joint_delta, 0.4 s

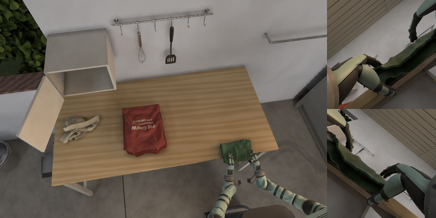R joints 18 13 -48 65 -104 -64 165, 506 -72 801, 93 21 -31, 32 0 95, 69, tips 13 -1 106, 18 79 105, 3 82 105. L joints 18 13 -50 65 44 66 -53, 505 68 800, 93 -19 -31, -32 0 -95, 69, tips 13 0 105, 18 -80 106, 3 -82 105. Torso joints 281. Base. Camera 154 579 2335, 46 -7 -89, -14 -99 0

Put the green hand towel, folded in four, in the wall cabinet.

R512481499449480431554490t500503499i500495500m500492500 L516487488449440571511474t500497500i500503500m500507500 B500500500
